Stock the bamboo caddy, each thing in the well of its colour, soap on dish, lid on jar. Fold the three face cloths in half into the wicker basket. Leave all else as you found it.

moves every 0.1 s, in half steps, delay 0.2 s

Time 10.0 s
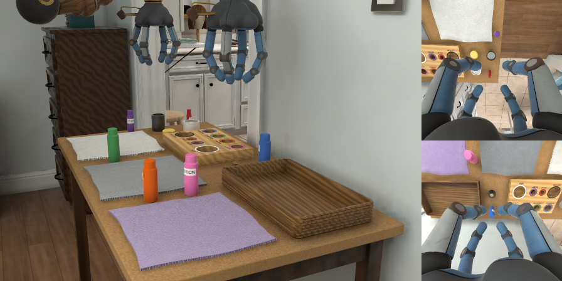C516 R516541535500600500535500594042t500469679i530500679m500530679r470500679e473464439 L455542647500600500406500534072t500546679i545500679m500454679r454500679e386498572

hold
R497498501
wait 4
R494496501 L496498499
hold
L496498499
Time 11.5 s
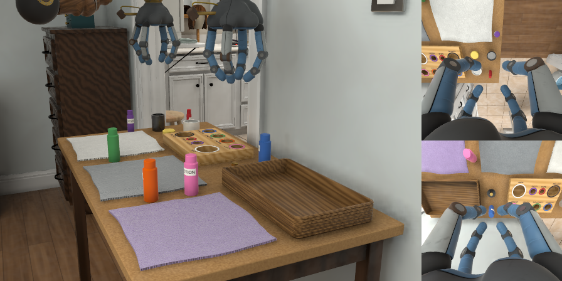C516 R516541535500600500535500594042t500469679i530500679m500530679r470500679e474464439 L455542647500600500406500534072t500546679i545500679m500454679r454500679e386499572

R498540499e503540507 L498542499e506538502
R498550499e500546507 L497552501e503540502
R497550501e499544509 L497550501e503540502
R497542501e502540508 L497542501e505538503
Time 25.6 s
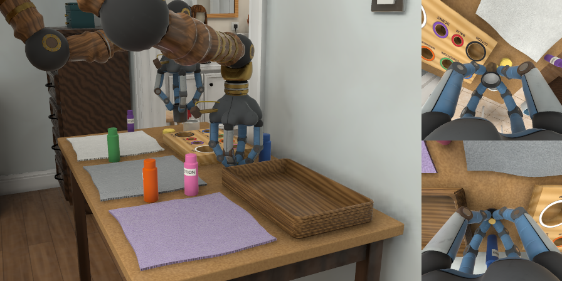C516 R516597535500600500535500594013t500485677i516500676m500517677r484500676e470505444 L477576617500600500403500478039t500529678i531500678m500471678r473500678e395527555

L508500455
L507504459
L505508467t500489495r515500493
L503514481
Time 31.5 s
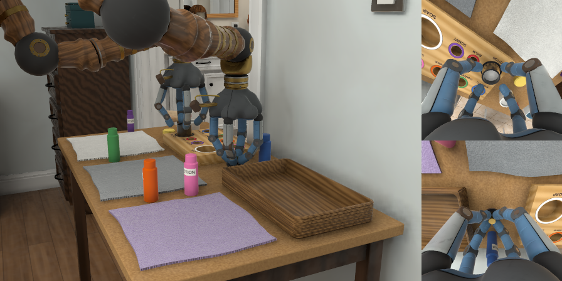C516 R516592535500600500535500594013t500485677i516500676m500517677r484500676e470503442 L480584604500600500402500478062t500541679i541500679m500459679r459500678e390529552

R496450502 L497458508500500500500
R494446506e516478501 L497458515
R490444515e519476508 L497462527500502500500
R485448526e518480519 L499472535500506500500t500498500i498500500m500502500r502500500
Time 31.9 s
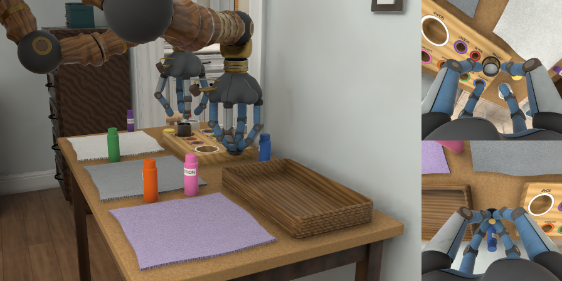C516 R516581535500600500535500594013t500485677i516500676m500517677r484500676e473500440 L480575606500600500402500478062t500541679i541500679m500459679r459500678e393528552

R475462541 L499482545500512500500t500492500i492500500m500508500r507500500
R473474549 L499492549500516500500t500497500i499500500m500501500r501500500
R471486555 L498498551500516500500t500496499i494500498m500506498r506500498
R469494554 L499498549500516500500t500499500i498500500m500502500r501500500
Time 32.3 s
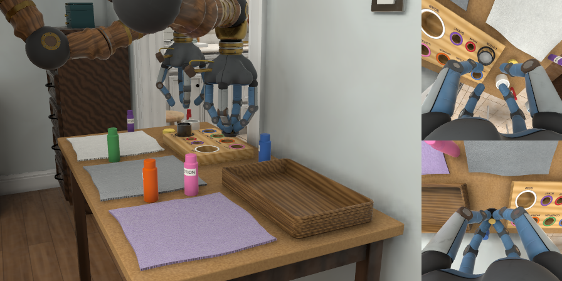C516 R512573543500600500535500594013t500485677i516500676m500517677r484500676e475498445 L480571615500600500401500486052t500535679i536500679m500464679r463500679e397526556

R468498553 L499498549500516500500t500496501i496500501m500504501r503500501
R468498556e506496549 L499498549501516498500t500497501m500503501r502500501e522486524
R468498556e508494550 L497498548501516498500t500495500i496500500m500504500r504500500
R469498554e503496550 L497498548500518500500i496500500m500504500r505500500
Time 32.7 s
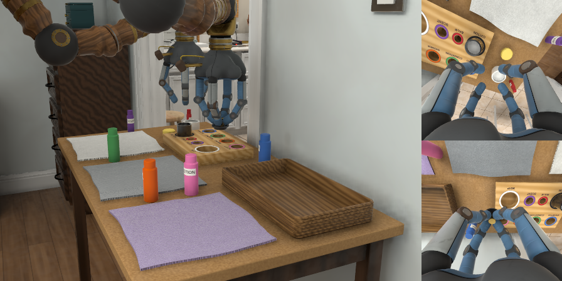C516 R505572555500600500535500594013t500485677i516500676m500517677r484500676e476498455 L481571626500600500400500499047t500533679i534500679m500466679r465500679e401524562

R469498554e499498552 L499498549500518500500t500495498i493500497m500506497r506500498
R468498556e499498552 L499498549501516498500t500499500i498500500m500502500r501500500
R468498556e498498554 L499498549501516498500r501500500
R469496554e497496553 L499498549501516498500t500502501
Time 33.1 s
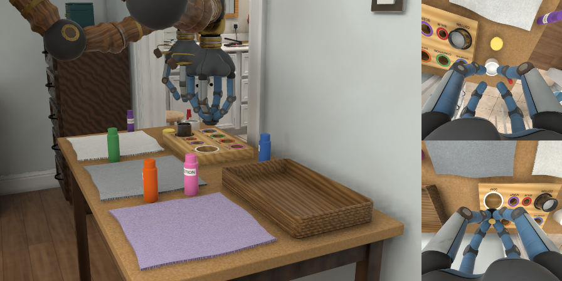C516 R499572567500600500535501594013t500485677i516500676m500517677r484500676e476497466 L481571637500600500401500512037t500528678i528500678m500472677r471500678e404521569

R469498554e495494554 L500498548501516498500
R469500554e495494554 L498500547503516499500
R469498554 L498500547503516499500
R469496554 L499506545500516500500
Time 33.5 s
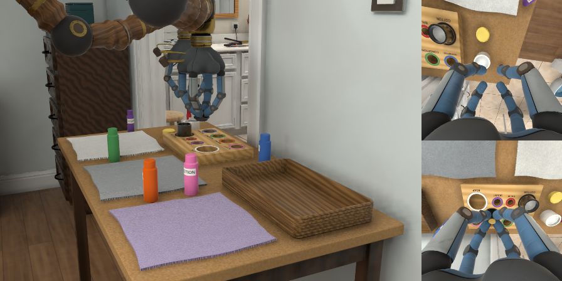C516 R493572580500600499535501594013t500485677i516500676m500517677r484500676e476496477 L481571648500600500403500525040t500530679i530500679m500471679r470500678e407519576

R469498554 L499512538500512500500
R469500551 L499520528501508498500
R470498550m501488493r508501496 L498526513501504498500
R472500546e490488551 L498526503
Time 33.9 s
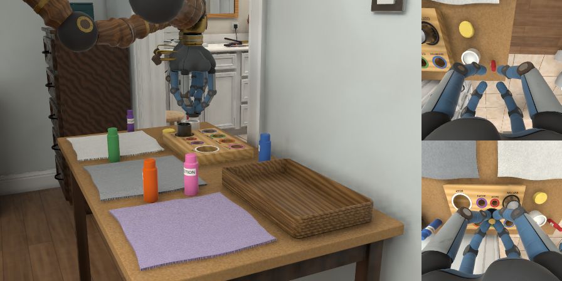C516 R486572592500600499535501594013t500485677i516500676m500517677r484500676e473495489 L481574657500600500406500534040t500530679i530500679m500471679r470500678e408517582

R474504543 L497520498
R479506536 L498514496
R484514525 L499508497
R490520515 L499504497
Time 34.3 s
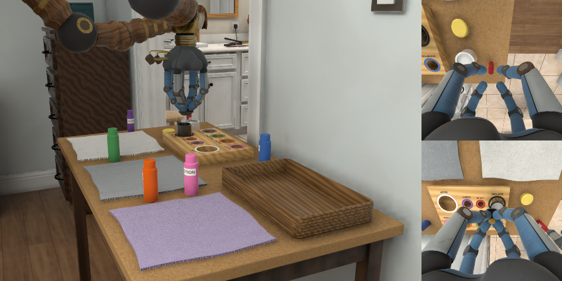C516 R481574602500600499535501594013t500485677i516500676m500517676r484500676e471493499 L481580657500600500406500535040t500530679i530500679m500471679r470500678e407518583

R494520506
R498516499
R499510497
R498504496
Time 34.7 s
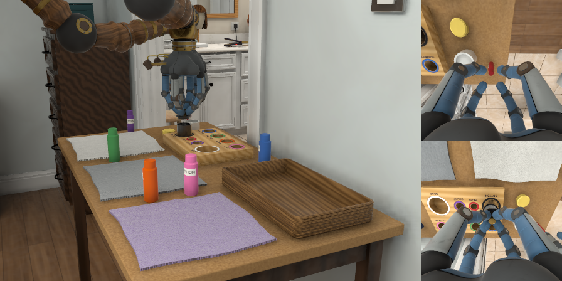C516 R480578604500600500535501594013t500485677i516500676m500517676r484500676e468495501 L481580657500600500406500534040t500530679i530500679m500471679r470500678e407518583

hold
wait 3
R499498497
R501498496m499488493r508500496 L499496494
hold
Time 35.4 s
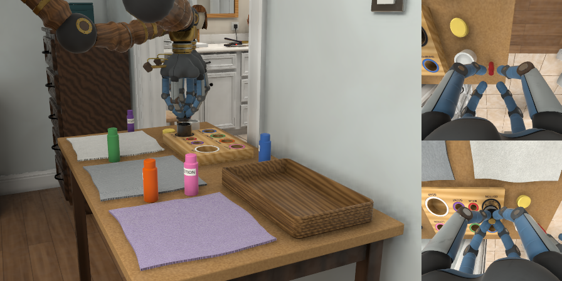C516 R480579604500600500535500594013t500485677i516500676m500517676r484500676e468495501 L481580657500600500406500534040t500530679i530500679m500471679r470500678e407518583

hold
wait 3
R498500496
R499502494
R500502493
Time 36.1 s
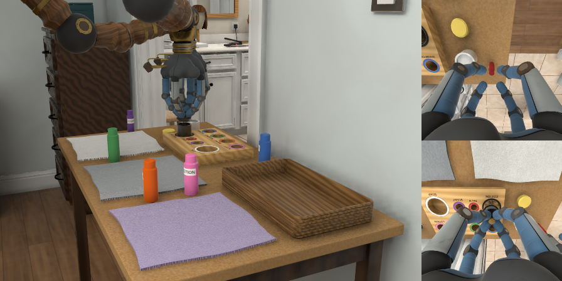C516 R480579604500600500535500594013t500485677i516500676m500517676r484500676e468495501 L481580657500600500406500534040t500530679i530500679m500471679r470500678e407518583

R500502493
R499504494
R498506496
R498506499
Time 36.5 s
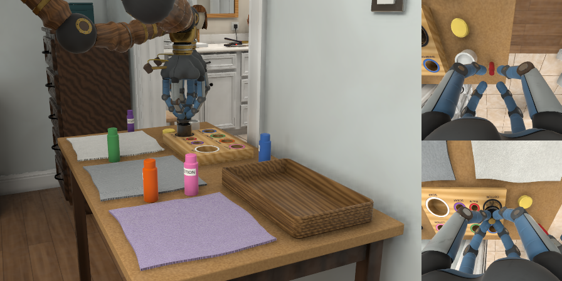C516 R480580603500600500535500594013t500485677i516500676m500517676r484500676e468496500 L481580657500600500406500534040t500530679i530500679m500471679r470500678e407518583

R498504499
R499504497
R499506497
R499506497
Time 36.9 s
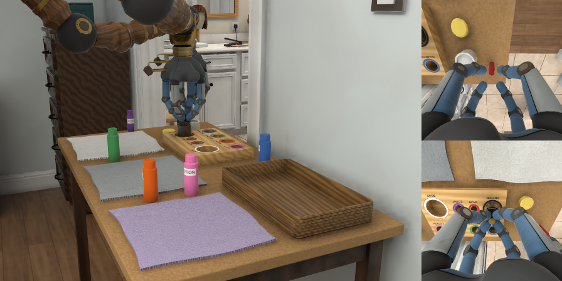C516 R480582603500600500535500594013t500485677i516500676m500517676r484500676e468497500 L481580657500600500406500534040t500530679i530500679m500471679r470500678e407518583

R498504496501500498500
R497504498
R498504499
R499504497
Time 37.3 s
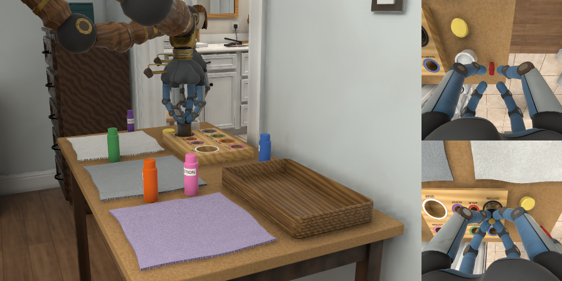C516 R480583603500600500535500594013t500485677i516500676m500517676r484500676e467497500 L481580657500600500406500534040t500530679i530500679m500471679r470500678e407518583

R499498497m500489494
hold
hold
hold
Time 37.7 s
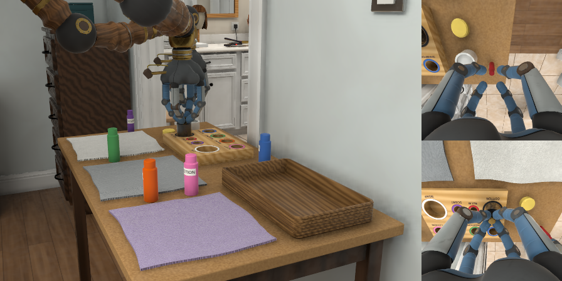C516 R480583603500600500535500594013t500485677i516500676m500517676r484500676e467497500 L481580657500600500406500534040t500530679i530500679m500471679r470500678e407518583

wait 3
R499500497
R499504497
hold
hold
R499506497
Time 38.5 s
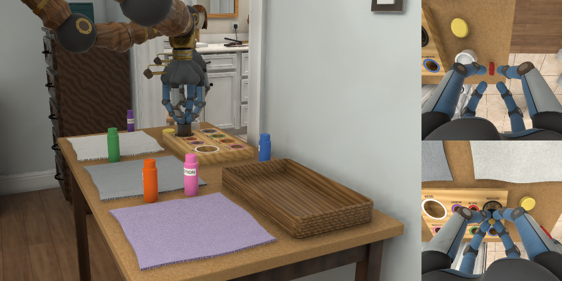C516 R480583603500600500535500594013t500485677i516500676m500517676r484500676e467497500 L481580657500600500406500535040t500530679i530500679m500471679r470500678e407518583

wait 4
R499498497
hold
hold
hold
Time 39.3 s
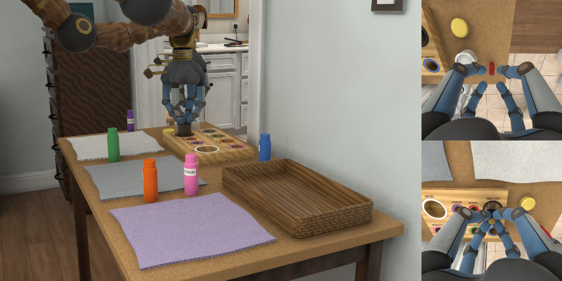C516 R480583603500600500535500594013t500485677i516500676m500517676r484500676e467497500 L481580657500600500406500534040t500530679i530500679m500471679r470500678e407518583

Rr509499495
hold
R499498497
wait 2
Rt500504498i495500498m500493497r505500498
Rt500501500i499500500m500499500r501500500
Rt500499500i501500500m500501500r499500500
Rt500499500i501500500m500501500r499500500
Rt500498499i502500499m500502499r498500499
Rt500497500i503500500m500503500r497500500
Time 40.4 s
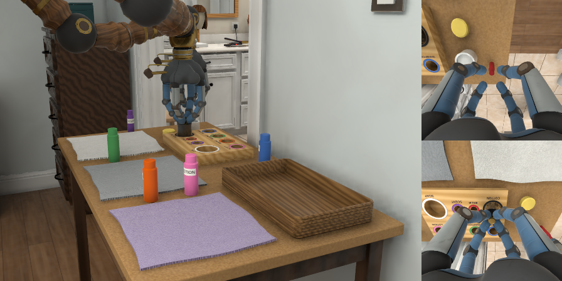C516 R480583603500600500535500594016t500483677i518500677m500518677r482500677e467497500 L481580657500600500406500534040t500530679i530500679m500471679r470500678e407518583

Rt500490500i510500500m500510500r490500500
Rt500489502i511500502m500511502r490500502
Rt500489502r491500502
Ri505500502r494500502
Rt500498500m500502501
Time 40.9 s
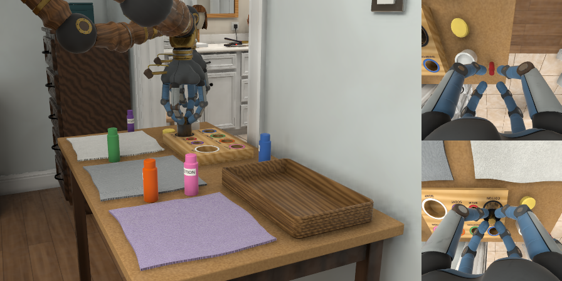C516 R480583603500600500535500594035t500473678i527500677m500527677r474500677e467497500 L481580657500600500406500534040t500530679i530500679m500471679r470500678e407518583

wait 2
R497500498i501500500
hold
R497490498
R498476499
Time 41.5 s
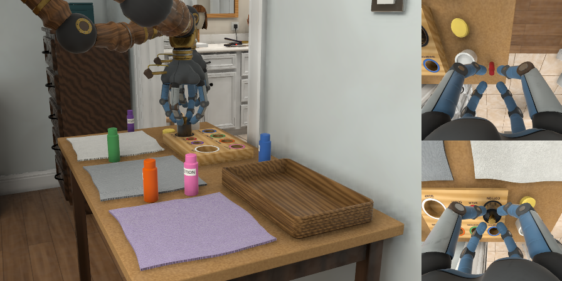C516 R480584603500600500535500594041t500470678i530500678m500530679r470500678e467497500 L481580657500600500406500534040t500530679i530500679m500471679r470500678e407518583

R499466497
R501458496
R507452490
R512450482t500496500i504500500m500504500r496500500
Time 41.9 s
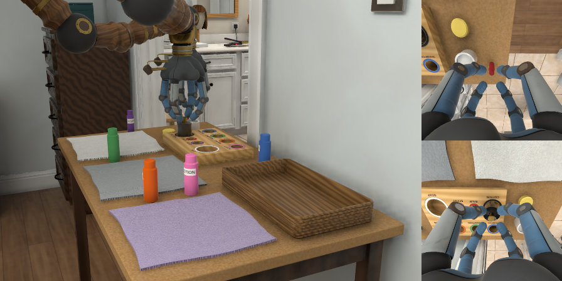C516 R480578603501600500535499594041t500470678i531500678m500530679r470500678e469496499 L481580657500600500406500534040t500530679i530500679m500471679r470500678e407518583

R525462469t500494500i506500500m500506500r494500500
R538476456m500506500e523486469
R543486449499500502500
R546494449
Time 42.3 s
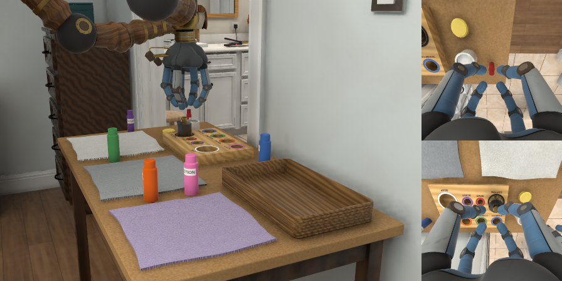C516 R485569598501600501535499594049t500465678i534500678m500534679r466500678e473494493 L481580657500600500406500535040t500530679i530500679m500471679r470500678e407518583

R546498449
R547498447
R545498446
R544498448e513494466
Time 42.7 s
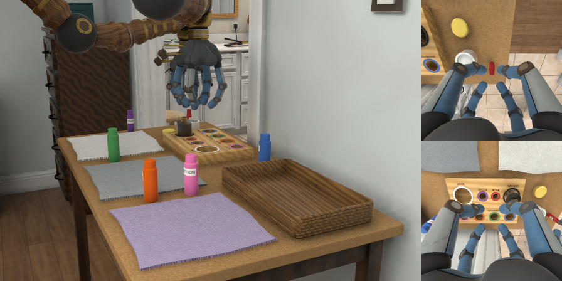C516 R495568587500600500535500594054t500464678i536500679m500537679r464500678e476494483 L481580657500600500406500534040t500530679i530500679m500471679r470500678e407518583

R546498449e514490468
R546498449e510492471
R543500449e507494471
R543498449
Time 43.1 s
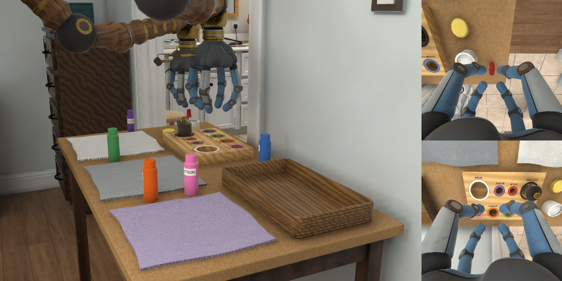C516 R506568576500600500535500594054t500464678i536500679m500537679r464500678e478493474 L481580657500600500406500534040t500530679i530500679m500471679r470500678e407518583

R546498449
R546498449
R546498449
R546498449
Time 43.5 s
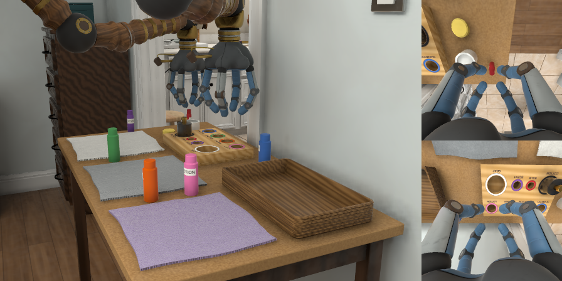C516 R516568565500600500534500594054t500464678i536500679m500537679r464500678e479493466 L481580657500600500406500534040t500530679i530500679m500471679r470500678e407518583

R545498450e509488479
R543500452e510486481
R540500454
R537502458
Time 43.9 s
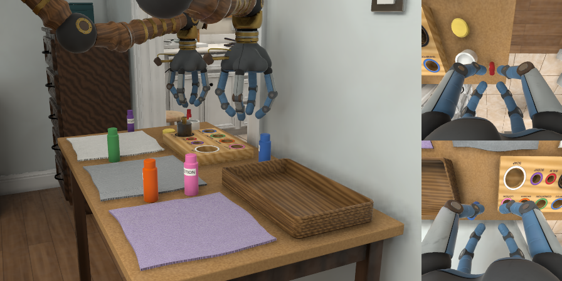C516 R527568554500600500534500594054t500464678i536500679m500537679r464500678e481491459 L481580657500600500406500534040t500530679i530500679m500471679r470500678e407518583

R530510465
R522518474
R510522485
R501520496
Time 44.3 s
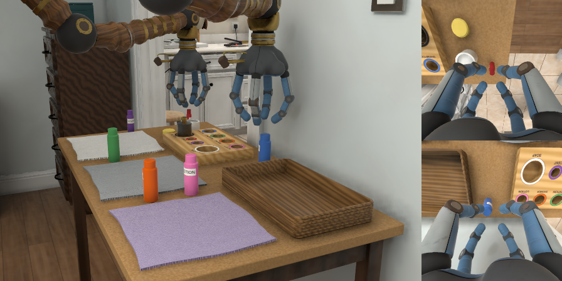C516 R535570545500600500535500594054t500464678i536500679m500537679r464500678e481491455 L482580657500600500406500534040t500530679i530500679m500471679r470500678e407518583

R497514501
R497506501
hold
hold
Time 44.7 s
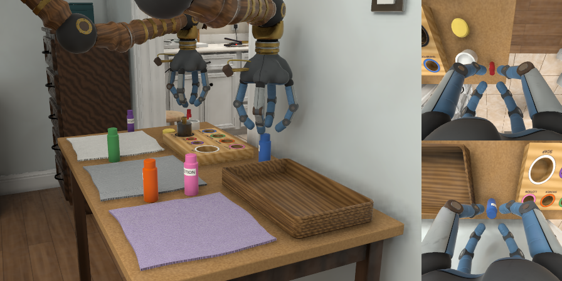C516 R536574544500600500535500594054t500464678i536500679m500537679r464500678e480492456 L482580657500600500406500534040t500530679i530500679m500471679r470500678e407518583

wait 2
R497500501
R496498502
R496498502
hold
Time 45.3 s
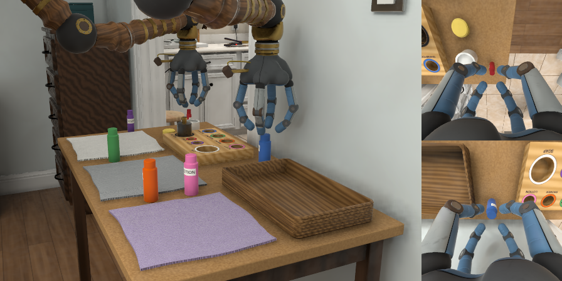C516 R536575544500600500535500594054t500464678i536500679m500537679r464500678e480493456 L482580657500600500406500534040t500530679i530500679m500471679r470500678e407518583

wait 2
R497500501 L497500501
R497504501 L497504501
R498508499 L497508501
R497508498 L498510499
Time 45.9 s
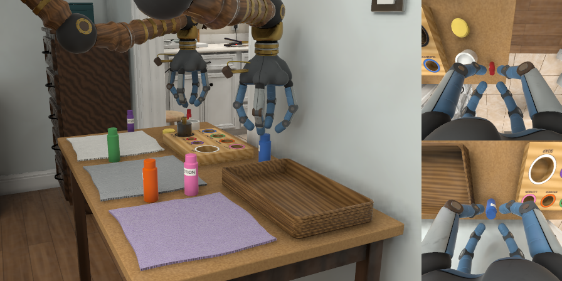C516 R536575545500600500535500594054t500464678i536500679m500537679r464500678e480493456 L481580657500600500406500534040t500530679i530500679m500471679r470500678e407518583

R496508499 L498510499
R498508499 L497508501
R498510499 L497508501
R498510499 L496510499
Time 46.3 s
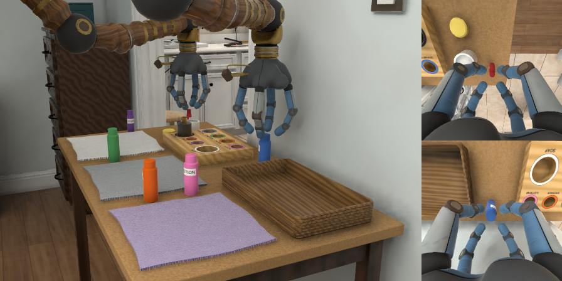C516 R535578544500600500535500594054t500464678i536500679m500537679r464500678e479494457 L482583657500600500406500535040t500530679i530500679m500471679r470500678e406518583

R497508501 L496510499
R497508501 L497508501
R498508499e504494512 L497508501
R498508499 L498510499
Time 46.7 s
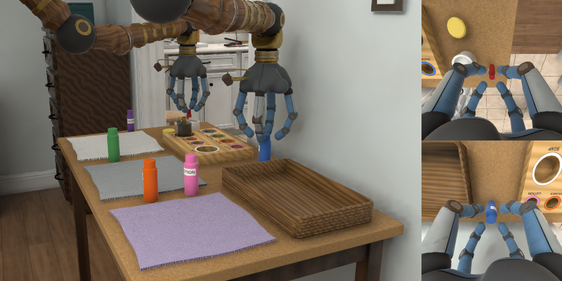C516 R536580545500600500535500594054t500464678i536500679m500537679r464500678e479495458 L481585657500600500406500535040t500530679i530500679m500471679r470500678e406519583

R498508499 L498510499
R496510499 L497508501
R498510499 L497508501
R498510499 L497510501
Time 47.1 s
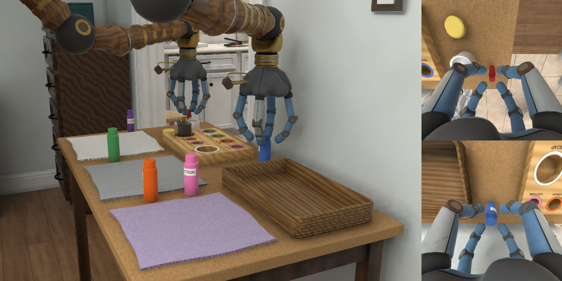C516 R536583544500600500535500594054t500464678i536500679m500537679r464500678e478495458 L482588657500600500406500535040t500530679i530500679m500471679r470500678e406519584

R497508501 L497510501
R497508501 L498508499
R497510501 L497508498
R496510499 L496510499
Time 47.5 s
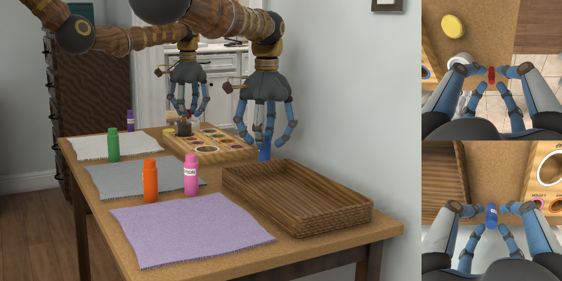C516 R536585544500600500535500594054t500464678i536500679m500537679r464500678e478495459 L481590657500600500406500534040t500530679i530500679m500471679r470500678e405519584

R496506499 L497508501
R498504499 L497504501
hold
hold
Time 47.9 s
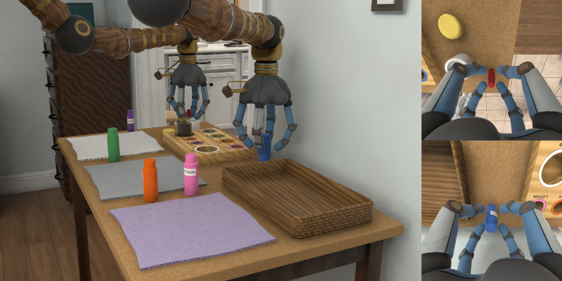C516 R536587544500600500535500594054t500464678i536500679m500537679r464500678e477496459 L481592657500600500406500534040t500530679i530500679m500471679r470500678e405519584

L498498499
hold
Rm500499500 Lt500499500i499500500m500501500
Rt500504500i496500500m500495500r504500500 Lt500495500i495500500m500505500r504500500
hold
Ri496500500m500495500 Lt500495500i495500500m500505500r504500500
Rt500504500i496500500m500495500r504500500 Lt500495500i495500500m500505500r505500500
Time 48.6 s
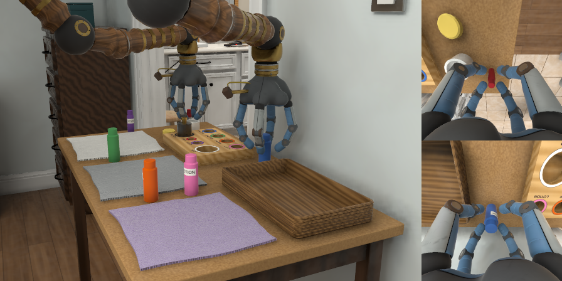C516 R536587544500600500535500594050t500465678i535500679m500535679r465500679e477496459 L481592657500600500406500535035t500527679i528500679m500473679r471500679e405519584

Rt500504500i496500500m500495500r504500500 Lt500495500i495500500m500505500
Ri496500500m500495500r504500500 Lt500495500i495500500m500505500r505500500
Rt500504500i495500500m500495500r504500500 Lt500495500i494500500m500506500r505500500
Rt500504500i496500500m500495500r504500500 Lt500495500i494500500m500506500r505500500
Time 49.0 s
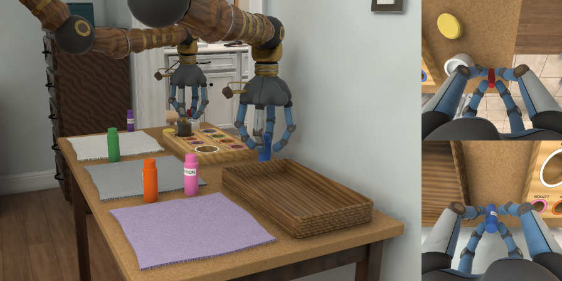C516 R536587544500600500535500594039t500470678i530500679m500529679r470500679e477496459 L481592657500600500406500535023t500521679i522500679m500478679r476500679e405519584

Ri495500500m500495500r504500500 Lt500495500i494500500m500506500r505500500
Rt500504500i495500500m500495500r505500500 Lt500499500i494500500m500501500r505500500
Rt500504500i495500500m500499499r505500500 Li499500499m500501499r505500500
Rt500499500i495500500m500500499r499500500 Lt500496498i494500497m500507497r504500498
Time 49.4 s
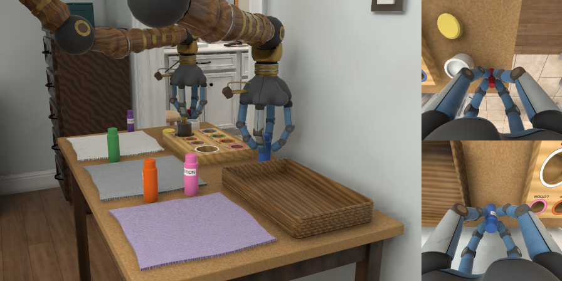C516 R536587544500600500535500594030t500474678i526500679m500524679r474500679e477496459 L481592657500600500406500535015t500517680i517500680m500482680r481500679e405519584

Rt500501499i499500499m500497498r502500499 Lt500491496i489500494m500513494r509500495
Rt500504498i494500497m500490496r508500496 Lt500489495i485500492m500516492r511500493
Rt500508496i490500494m500486494r513500494 Lt500491495i487500493m500513493r510500494
Rm500488495
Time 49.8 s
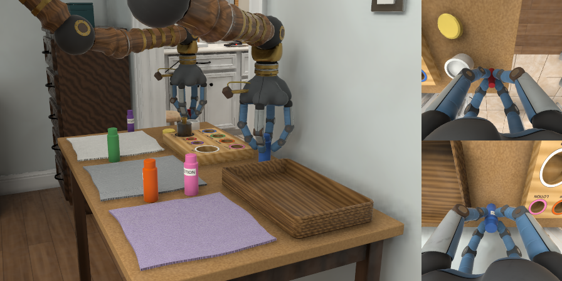C516 R536587544500600500535500594030t500475679i523500679m500524679r474500679e477496459 L481592657500600500406500535013t500516679i516500680m500483680r483500679e405519584

Rt500507497
Lt500492496
hold
hold
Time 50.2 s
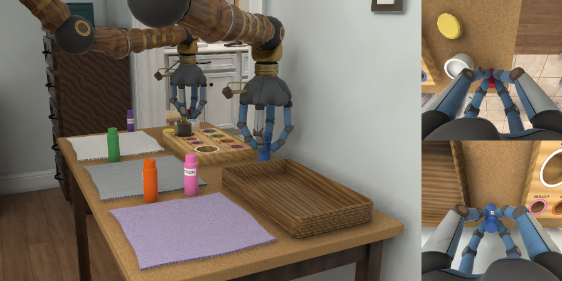C516 R536587544500600500535500594027t500476678i522500678m500522679r476500679e477496459 L481592657500600500406500535013t500516679i516500679m500484680r483500679e405519584

hold
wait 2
L497500501
hold
hold
